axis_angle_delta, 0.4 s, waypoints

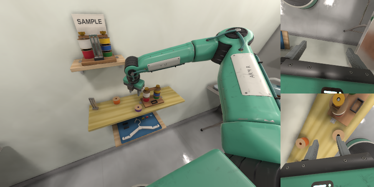R 590 -171 144, 29 -12 -95, -74 -66 -14, 49. L 365 437 175, 0 0 -100, 0 100 0, 110. Base. Head -21 38. Camera 134 -30 511, 73 -29 -62, -36 -93 0

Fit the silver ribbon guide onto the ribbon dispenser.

right position: 0.2 14.7 -1.2; rotation: -0.56 -0.60 0.58 19.8
left position: 0.0 0.0 0.0; rotation: 0.09 -1.00 0.00 0.1
base: 0.0 0.0 0.0
head: 0.1 0.0
